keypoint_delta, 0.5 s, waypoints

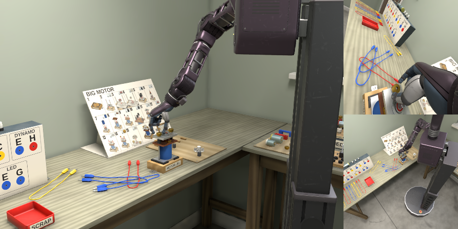R -50 444 1396, 0 100 -1, -100 0 0, 15, tips 12 20 104, 12 59 106, 5 36 62, -9 34 55, -18 32 50. Base. Camera 599, 0 26 97, 100 0 0

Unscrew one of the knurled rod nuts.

R502506499481500482519500522t500506500i500491500m500500500r500500500l501500499 B500500500
